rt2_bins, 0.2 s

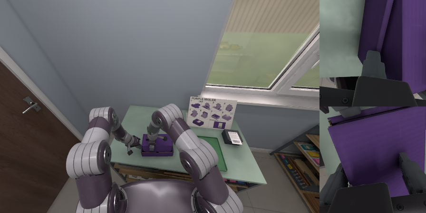R 427 54 120, 10 9 -99, 99 -3 10, 85. L 414 147 90, 9 -43 -90, 0 -90 43, 0. Base. Camera 22 -1 889, 73 -1 -68, -1 -100 0

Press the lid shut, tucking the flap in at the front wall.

0 128 128 127 128 128 128 27 128 128 128 128 128 128 255 128 128 128
